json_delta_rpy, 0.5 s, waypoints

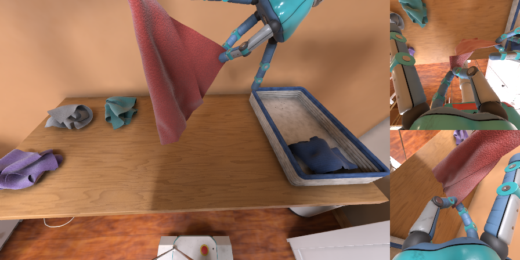R 423 -52 257, 1 74 -68, 100 0 2, 0, tips 0 -3 121, 98 0 107, 0 7 121, -98 0 107. L 404 83 364, 0 -1 -100, 67 -75 0, 0, tips 0 3 121, 98 0 107, 0 -10 123, -99 0 106. Base. Head 0 48. Camera 155 0 354, 67 0 -74, 0 -100 0

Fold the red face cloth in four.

{"right": {"position": {"x": -5.6, "y": -20.9, "z": 14.4}, "rotation": {"roll": -14.3, "pitch": 0.1, "yaw": -0.1}, "thumb": {"thumb_x": 0.0, "thumb_y": 5.3, "thumb_z": -3.2}, "index": {"index_x": 0.1, "index_y": 0.0, "index_z": -0.1}, "middle": {"middle_x": 0.0, "middle_y": -8.6, "middle_z": -4.8}, "ring": {"ring_x": -0.1, "ring_y": 0.0, "ring_z": -0.1}}, "left": {"position": {"x": 0.5, "y": 2.1, "z": -25.4}, "rotation": {"roll": 0.0, "pitch": 0.0, "yaw": 0.2}, "thumb": {"thumb_x": 0.0, "thumb_y": -4.7, "thumb_z": -2.8}, "index": {"index_x": 0.4, "index_y": 0.0, "index_z": -0.1}, "middle": {"middle_x": 0.0, "middle_y": 12.5, "middle_z": -6.8}, "ring": {"ring_x": -1.0, "ring_y": 0.0, "ring_z": -1.3}}, "base": {"forward": 0.5, "left": 0.0, "turn_left": 0.0}, "head": {"pan": 0.1, "tilt": 0.0}}
